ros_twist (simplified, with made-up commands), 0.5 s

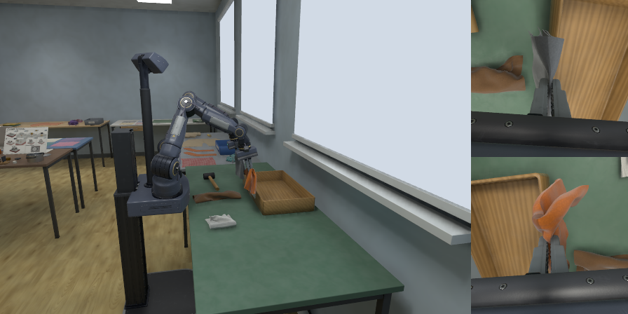R 507 -147 234, 24 0 -97, -97 1 -24, 4. L 508 131 232, 24 0 -97, 97 0 24, 5. Base. Camera 144 -1588 688, 19 95 -25, 98 -19 0

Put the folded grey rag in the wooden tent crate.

right_twist: {linear: {x: 0.043, y: 0.004, z: -0.002}, angular: {x: 0.00, y: -0.12, z: 0.00}}
right_gripper: {position: 0.003}
left_twist: {linear: {x: 0.042, y: 0.004, z: -0.001}, angular: {x: 0.00, y: -0.12, z: 0.00}}
left_gripper: {position: 0.004}
cmd_vel: {linear: {x: 0.000, y: 0.000}, angular: {z: 0.000}}
